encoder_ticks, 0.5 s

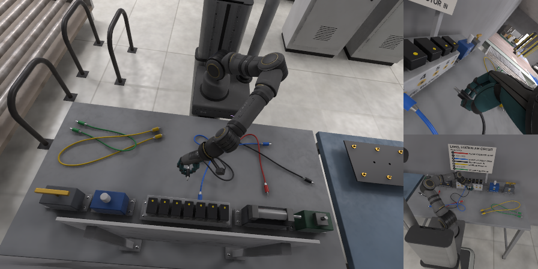R joints -56 56 -76 99 23 49 76, 521 -87 94, 16 0 -99, 1 -100 1, 11, tips 13 28 104, 20 51 105, 5 51 104. Torso joints 538. Base. Camera 804 -96 825, -52 6 -85, -7 99 11
1409,2686,1182,3179,2309,2604,2910,11,13,28,104,20,51,105,5,51,104,538,0,0,2048

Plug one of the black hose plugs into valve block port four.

1471,2757,1246,3081,2330,2636,2952,0,15,46,98,18,42,102,5,43,100,538,0,0,2048
